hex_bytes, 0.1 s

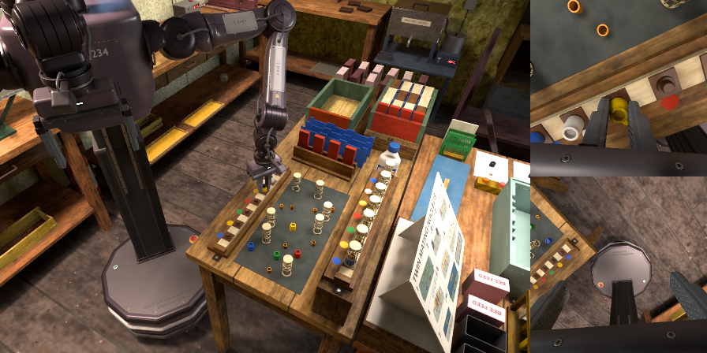R -286 369 464, 0 100 0, -90 0 -43, 110. L 10 813 834, 0 100 0, -85 0 -52, 19. Base. Camera 864, 1 68 74, 100 -2 0

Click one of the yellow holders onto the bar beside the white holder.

8008008008008008000007FC803828800800800E99800800800
